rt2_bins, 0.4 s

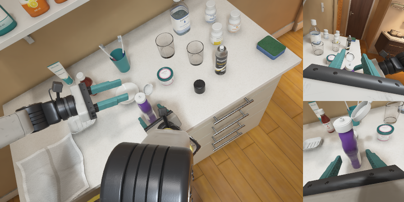R 534 56 84, 53 64 -55, 77 -64 -1, 75. L 527 112 261, 64 -71 -30, -74 -67 0, 50. Camera 236 -215 843, 40 32 -86, 28 -94 -22

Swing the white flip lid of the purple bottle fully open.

0 105 102 171 127 129 131 80 113 141 141 128 128 129 116
